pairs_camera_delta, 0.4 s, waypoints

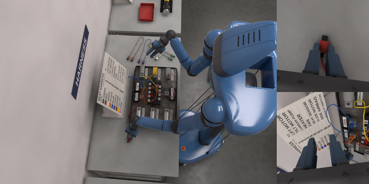R 86 -282 1907, -64 55 54, 77 41 49, 28. L -68 366 1986, -21 72 66, -86 -45 23, 17. Base. Camera 1986, -4 -40 -91

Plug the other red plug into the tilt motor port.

R: position x=+0 y=+0 z=+0 | L: position x=-56 y=-59 z=-45 rotation rx=+16.7 ry=+0.2 rz=-10.5 grip=-17 | base forward=+0 left=+0 turn_left=+0.0
